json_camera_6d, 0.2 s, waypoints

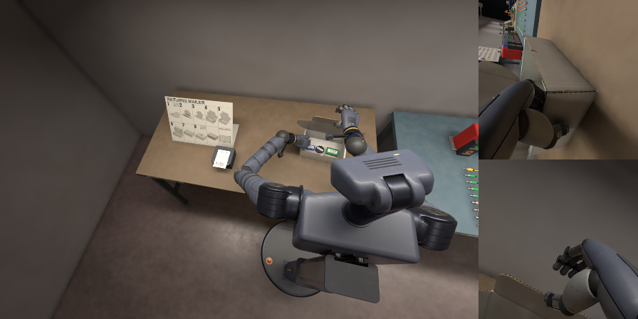R 459 -200 1002, 0 -23 97, 15 -96 -22, 36, tips 15 21 124, 21 72 125, 4 72 125, -13 73 122, -27 75 109. L 383 -95 1291, 32 -12 94, -90 -34 27, 3, tips 16 -36 124, 22 -54 125, 2 -53 125, -12 -53 121, -28 -51 109. Base. Camera 2022, -10 -45 -89
{"right": {"position": [0.459, -0.200, 1.002], "rotation": [-0.989, -0.147, -0.030, 0.150, -0.963, -0.224], "gripper": 0.036, "thumb": [0.015, 0.021, 0.124], "index": [0.021, 0.072, 0.125], "middle": [0.004, 0.072, 0.125], "ring": [-0.013, 0.073, 0.122], "little": [-0.027, 0.075, 0.109]}, "left": {"position": [0.383, -0.095, 1.291], "rotation": [-0.288, 0.932, 0.220, -0.901, -0.341, 0.267], "gripper": 0.003, "thumb": [0.016, -0.036, 0.124], "index": [0.022, -0.054, 0.125], "middle": [0.002, -0.053, 0.125], "ring": [-0.012, -0.053, 0.121], "little": [-0.028, -0.051, 0.109]}, "base": [0.000, 0.000, 0.000]}

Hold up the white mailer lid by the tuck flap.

{"right": {"position": [0.459, -0.200, 1.003], "rotation": [-0.989, -0.148, -0.029, 0.151, -0.963, -0.224], "gripper": 0.036, "thumb": [0.015, 0.021, 0.124], "index": [0.021, 0.072, 0.125], "middle": [0.004, 0.072, 0.125], "ring": [-0.013, 0.073, 0.122], "little": [-0.027, 0.075, 0.109]}, "left": {"position": [0.374, -0.075, 1.281], "rotation": [-0.214, 0.956, 0.201, -0.935, -0.260, 0.240], "gripper": 0.000, "thumb": [0.020, -0.071, 0.105], "index": [0.019, -0.034, 0.116], "middle": [0.005, -0.042, 0.119], "ring": [-0.012, -0.050, 0.119], "little": [-0.027, -0.050, 0.108]}, "base": [0.000, 0.000, -0.001]}
